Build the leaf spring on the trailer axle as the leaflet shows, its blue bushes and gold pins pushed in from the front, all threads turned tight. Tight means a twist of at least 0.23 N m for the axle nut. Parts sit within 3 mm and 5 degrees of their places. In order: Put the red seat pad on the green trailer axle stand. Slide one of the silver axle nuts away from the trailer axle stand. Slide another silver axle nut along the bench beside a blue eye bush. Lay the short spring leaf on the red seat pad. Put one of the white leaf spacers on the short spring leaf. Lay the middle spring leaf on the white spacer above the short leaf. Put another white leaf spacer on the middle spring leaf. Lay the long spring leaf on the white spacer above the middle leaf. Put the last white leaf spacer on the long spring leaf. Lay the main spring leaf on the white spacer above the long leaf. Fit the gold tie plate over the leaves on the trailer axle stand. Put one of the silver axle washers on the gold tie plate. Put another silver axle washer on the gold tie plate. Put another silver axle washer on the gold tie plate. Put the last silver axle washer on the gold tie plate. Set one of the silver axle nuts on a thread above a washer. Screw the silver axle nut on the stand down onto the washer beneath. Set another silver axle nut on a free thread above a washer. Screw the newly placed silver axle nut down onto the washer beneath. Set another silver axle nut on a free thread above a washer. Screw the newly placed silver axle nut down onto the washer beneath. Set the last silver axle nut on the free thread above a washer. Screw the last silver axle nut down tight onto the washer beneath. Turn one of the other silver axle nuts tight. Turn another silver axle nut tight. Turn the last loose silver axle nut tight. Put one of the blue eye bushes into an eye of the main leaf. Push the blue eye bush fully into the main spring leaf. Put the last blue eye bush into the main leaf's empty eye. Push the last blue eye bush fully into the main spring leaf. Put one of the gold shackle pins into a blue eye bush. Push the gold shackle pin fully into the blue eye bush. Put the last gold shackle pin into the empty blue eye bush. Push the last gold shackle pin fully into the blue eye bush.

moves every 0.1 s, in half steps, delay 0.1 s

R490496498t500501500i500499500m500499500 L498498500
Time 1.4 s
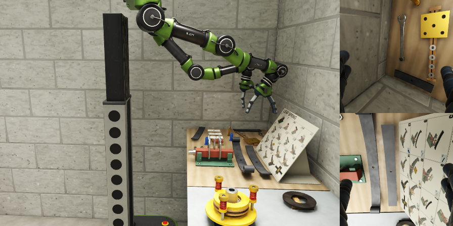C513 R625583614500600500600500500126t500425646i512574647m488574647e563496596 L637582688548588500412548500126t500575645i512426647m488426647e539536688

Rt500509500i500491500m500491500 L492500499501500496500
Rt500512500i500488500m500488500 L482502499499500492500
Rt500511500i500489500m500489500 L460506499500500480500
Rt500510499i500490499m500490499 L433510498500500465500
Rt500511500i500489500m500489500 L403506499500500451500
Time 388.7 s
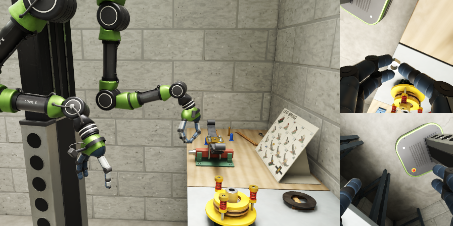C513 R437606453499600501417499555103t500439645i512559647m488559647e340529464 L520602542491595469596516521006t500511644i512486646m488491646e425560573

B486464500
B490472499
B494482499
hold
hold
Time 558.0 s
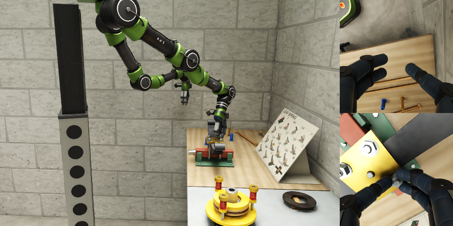C513 R568615602502600503557496582006t500486644i512508644m488510646e518514569 L528593725499600497536503593025t500522646i512479646m488479646e457549655

Re497504496
Re497502496
R496502491t500520490i500488494m500483492e494504495
R497500492t500501500i500499500m500499500e493510492
R497498492t500498500i500501500m500501500e495510493
Rt500498500i500503500m500503500e501500498
Rt500497500i500503500m500505500
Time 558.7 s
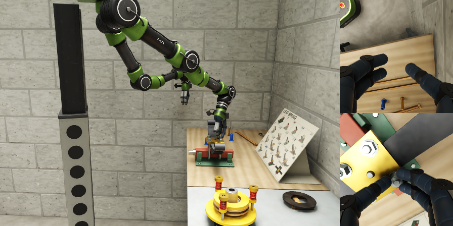C513 R568615602502600503557496582008t500484644i512509645m488510646e517515569 L528593725499600497536503593025t500522646i512479646m488479646e457549655

Rt500494500i500507500m500511500
Rt500493501i500509501m500511500
Rt500491501i500509501m500511500
R494494495t500492502i500505501m500505500e488522492
R494488495500498500500t500492502m500500501e476546481
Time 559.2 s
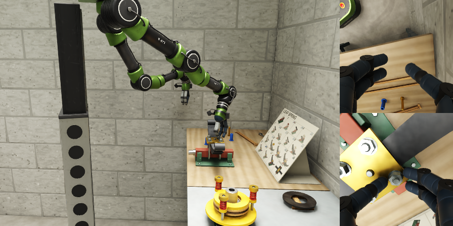C513 R568615601502600502558497581025t500478644i512519646m488521646e518514569 L528593725499600497536503593025t500522646i512479646m488479646e456549655

R494486495501480498500t500495502e464564478
R496486494501452498500t500499501m500498500e460560482
R496492494501420498500t500506500e453558486
R497494496500396500500e449560486
R499498497500380500500
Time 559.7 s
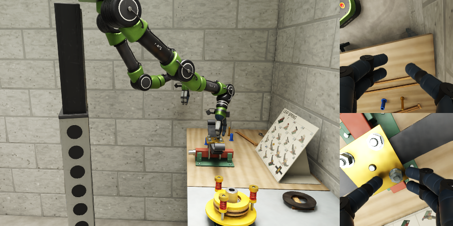C513 R568613601502600503539496592032t500472646i512521646m488521647e510526565 L528593725499600497536503593025t500522646i512479646m488479646e456549655

R499498497500374500500
R499498497500374500500
R499498497498378499500
R499502497498398499500
R497510496499430497500
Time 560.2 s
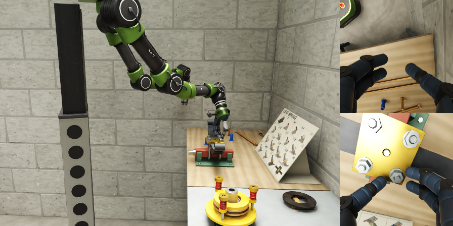C513 R568613601498600503454496589027t500477646i512521646m488521646e497540558 L528593725499600497536503593025t500522646i512479646m488479646e456549655

R497514496501462498500t500506499i500496500m500496500
hold
Rm500496500
Rt500504500i500496500m500496500
Rt500504500i500496500m500496500
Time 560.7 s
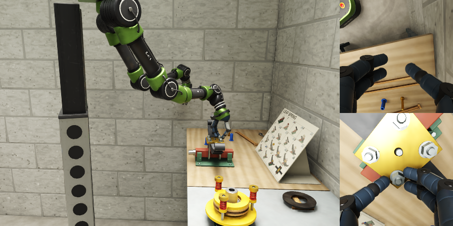C513 R568614601498600502428497570019t500482645i512518646m488518646e493544555 L528593725499600497536503593025t500522646i512479646m488479646e456549655

Rm500496500
Rt500504500i500496500m500495500
Rt500504500i500501500m500495500
Rt500499500m500495500
Rm500494500
Rm500494499
Rm500493499
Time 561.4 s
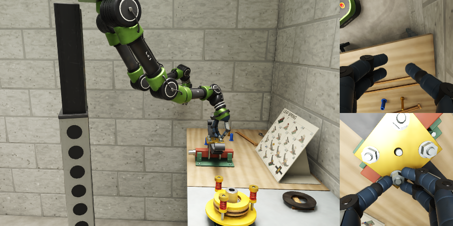C513 R568614601498600503428497570011t500485645i512516646m488511647e493544555 L528593725499600497536503593025t500522646i512479646m488479646e456549655

Rt500506498i500495499m500493497
Rt500521489i500483493m500482491
Rt500533479i500473487m500473484
Rt500535476i500473485m500469480
Rt500534477m500468480
Rt500533478
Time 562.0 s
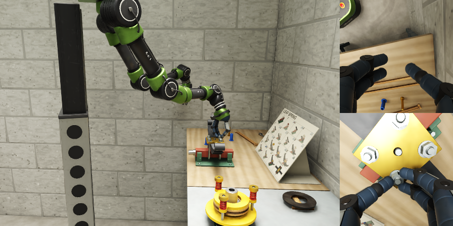C513 R568614601497600503428496570006t500488643i512513646m488509647e493544555 L528593725499600497536503593025t500522646i512479646m488479646e456549655

hold
hold
R498502495498508499500
R498506495498518499500
R498506495498542499500
R496506494496564498500
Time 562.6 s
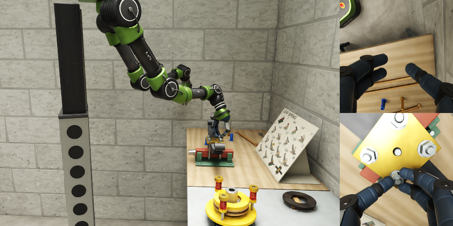C513 R568614601497600504431495572006t500488643i512513645m488509647e493544555 L528593725499600497536503593025t500522646i512479646m488479646e456549655

R496506494496572500500
R496506494496566500500
R497506496496544500500i500477487m500465478
hold
hold
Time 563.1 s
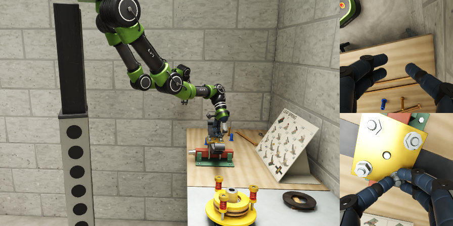C513 R568614601498600504465495594006t500488643i512510645m488512647e499538560 L528593725499600497536503593025t500522646i512479646m488479646e457549655

R501508498498506499500t500532479i500479488m500462476
hold
hold
hold
R500508500498516499500
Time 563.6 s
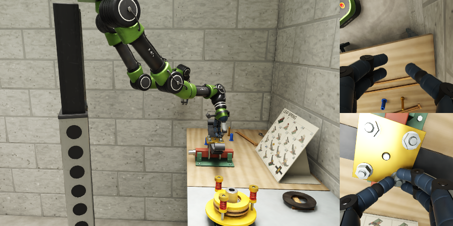C513 R568614601499600504469496595005t500489643i512509644m488513648e500538560 L528593725499600497536503593025t500522646i512479646m488479646e457549655

R500508500498528499500
R500508500498538499500
R500508500500538500500t500531480i500481489m500464479
R502510501500528500500t500526484i500486492
hold
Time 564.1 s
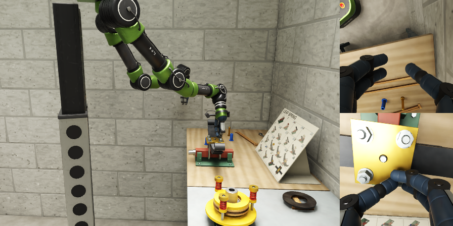C513 R567614600500600503487497599000t500494639i512501640m488514648e502535562 L528593725499600497536503593025t500522646i512479646m488479646e457549655

hold
R502510501
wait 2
R502506501t500523486i500490494m500467481
R502504501t500509496i500502500m500482490
Rt500491504i500516505m500500497
